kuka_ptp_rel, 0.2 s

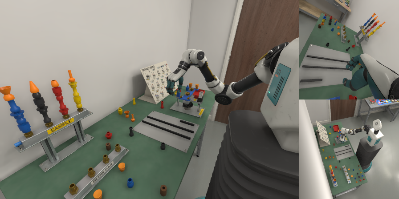R joints 26 32 126 67 -107 -16, 435 -231 193, 0 0 -100, 57 82 0, 32, tips 15 24 124, 24 70 125, 7 71 125, -10 40 66, -21 39 60. Torso joints 378. Base. Camera 260 495 510, 38 -81 -44, -91 -42 -1

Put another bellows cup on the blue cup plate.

PTP_REL {A1 -0.05, A2 0.20, A3 -0.10, A4 0.16, A5 0.21, A6 -0.06}
GRIP(32.0)
SET_base({forward 8.9, left 60.2, turn_left 2.18})
